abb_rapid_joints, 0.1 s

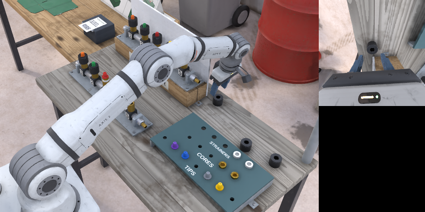R joints -4 62 50 13 70 -98, 779 102 71, -3 21 -98, -99 -13 1, 52. Torso joints 517. Base. Camera -29 -668 1048, 41 59 -70, 82 -58 -1
MoveAbsJ [-4.3,62.0,49.8,13.0,69.7,-97.9], vmax, fine, tool0;
g_MoveTo 52.5;
Set_torso [517.1];
Set_base [0.0,0.0,0.0];

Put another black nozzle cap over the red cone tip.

MoveAbsJ [-4.3,62.7,50.1,13.1,68.7,-98.1], vmax, fine, tool0;
Set_base [0.2,0.0,0.0];
